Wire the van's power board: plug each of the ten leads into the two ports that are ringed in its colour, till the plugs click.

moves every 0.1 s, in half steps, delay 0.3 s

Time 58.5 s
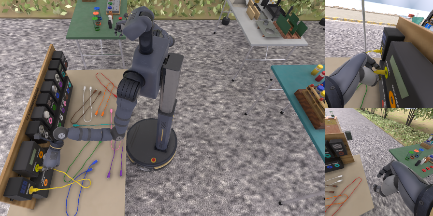C555 R424733582469585457418499557013t515527624i516567626m506543574r490540566l478539560e524739580 L351767331435573480471500596000t509461622i515440626m507455563r490457556l478458551e444768387

L477502509
L477502511
L474502512
L472502512
hold
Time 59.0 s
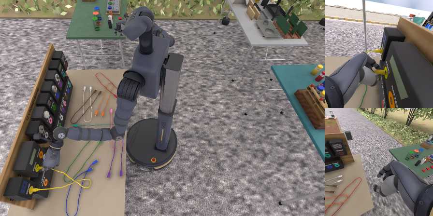C555 R424733582469585457418499557013t515527624i516567626m506543574r490540566l478539560e524739580 L351767331434573480470500595000t508460622i515440626m507455563r490457556l478458551e444768387

Li507534483
hold
hold
L487500503500502500500
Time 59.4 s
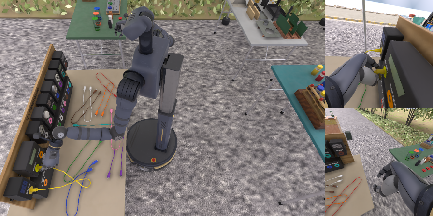C555 R424733582469585457418499557013t515527624i516567626m506543574r490540566l478539560e524739580 L350767332434573480470500595000t510460622i515439626m507455563r490457556l478458551e443768387

L492500500t506481492i505527489
L497500497t502493498i502509498
L499498498500500502500t499500500i500499500
L499500498t500501500i500498500
L499500496t500502499i499497499
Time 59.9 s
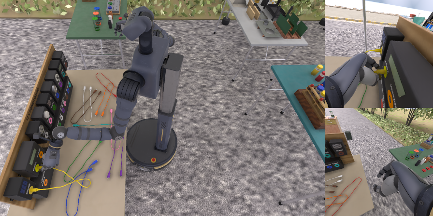C555 R424733582469585457418500557013t515527624i516567626m506543574r490540566l478539560e524739580 L350767331435573479470500595000t510461622i515439626m507455563r490457556l478458551e444768387

R499500498 Lt501503499i500496499
L501500496t504509501i500495500m500501505r500502504l500501501
Lt506510502i500497500m500501504r500501503l501502505
L502498500t506509502m500501508r500502507l500501504
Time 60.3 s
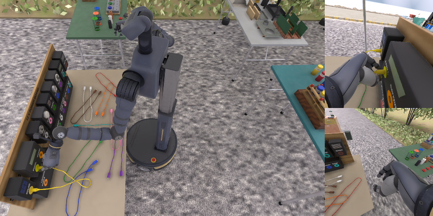C555 R424733582470585457418500557013t515527624i516567626m506543574r490540566l478539560e524739580 L350767331434572479470500595003t509463622i515436626m507455563r490457556l478458551e444768387

L507494504t503503501m500500505r500501504l500501503
L515486508i500501500r500500504l500500502
R501500502 L533468516500506498500m500500502r500500502
L549452526500514498500m500500502r500500502l501500502e538504486
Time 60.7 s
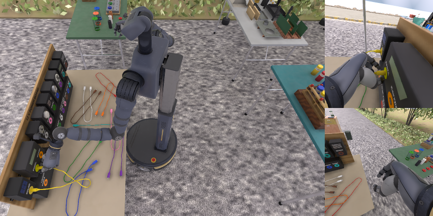C555 R423733582470585457418500557013t515527624i516567626m506543574r490540566l478539560e524739580 L351767331434572479470500595013t513472624i515432626m507456566r490458559l478460554e444768387

L556444534501528496500r500500502e551502475
L552446541501540496500m499500502r500500502l500500502e554500470
L542452547501548494500r500501501e551496467
L533458551499552494500m500500502r500501501e545492466
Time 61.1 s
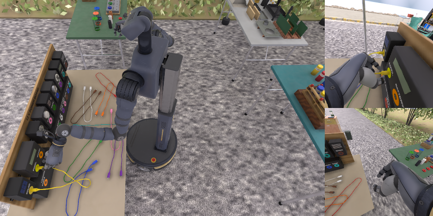C555 R423733582470585457418500557013t515527624i516567626m506543574r490540566l478539560e524739580 L357761334434573482474500597014t515474624i515433626m507457572r490459564l478460557e449769386

L523462551499554494500e535488463
L513468548499554494500e524484460
L506472545499554494500l501501501e514482458
L500474545499554496500e508480459
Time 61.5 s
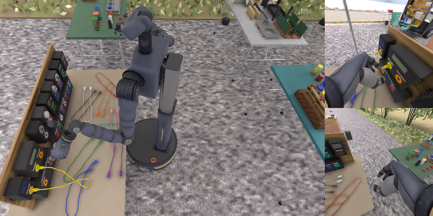C555 R424733582470585457418500557013t515527624i516567626m506543574r490540566l478539560e524739580 L367750345434575504507500600014t515474624i515433626m506457574r490460566l478460559e460768380

L499474547499554496500
L502476552497554495500
L505478557497552495500
L508476560497552497500
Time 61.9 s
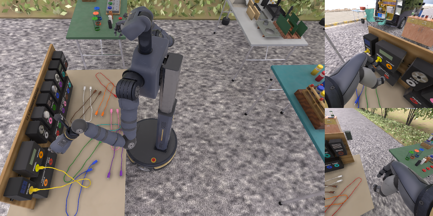C555 R424733582470585457418500557013t515527624i516567626m506543574r490540566l478539560e524739580 L369744356444578528545500589014t515474624i515433626m507457574r490460566l479461560e463764371

L510478562497552497500
L511480564497552497500
L511482564495552497500
L510484560495550497500
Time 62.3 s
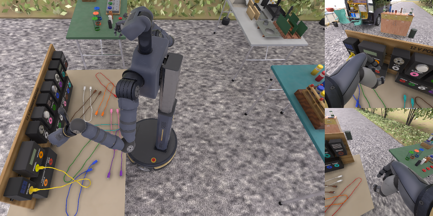C555 R424733582470585457418500557013t515527624i516567626m506543574r490540566l478539560e524739580 L370739368461581544575501566014t515474624i515433626m507457574r490460566l479461560e462760364

L506486551497546497500
L500488541498540500500
L499492529498530500500
L499494520498520500500
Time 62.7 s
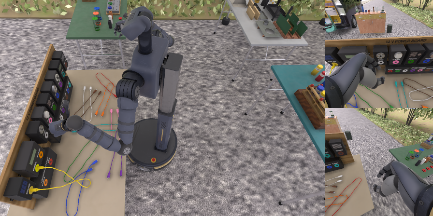C555 R424733582470585457418500557013t515527624i516567626m506543574r490540566l478539560e524739580 L373735382482584551594500533014t515474624i515433626m507457574r490460566l479461560e458756359

L499496512500510500500
L498498508
hold
L500500502500500500500
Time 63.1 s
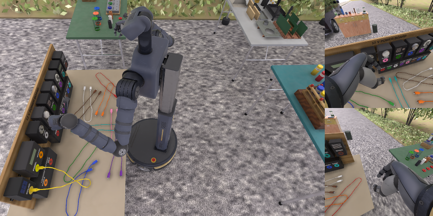C555 R423733582470585457418500557013t515527624i516567626m506543574r490540566l478539560e524739580 L374733389494585553599500510014t515474624i515433626m507457574r490460566l479461560e454752355

hold
hold
hold
B498500495
B495500485
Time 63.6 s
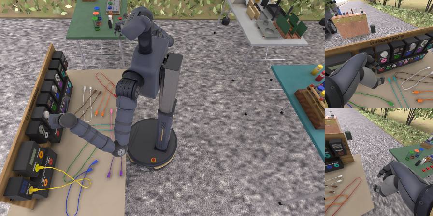C555 R424733582470585457418500557013t515527624i516567626m506543574r490540566l478539560e524739580 L374733390495585553600500509014t515474624i515433626m507457574r490460566l479461560e453752355

B491500473
R506498501 L504498501 B488500463
B485501453
L501498502 B482501444
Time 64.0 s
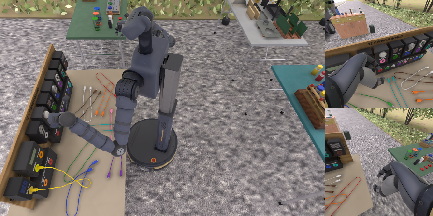C555 R426733583469585457419500558013t515527624i516567626m506543574r490540566l478539560e527739579 L373733392496585553600500507014t515474624i515433626m507457574r490460566l479461560e452752356

B479501437
B477501432
R502498499500502500500 B476502425
B474502421
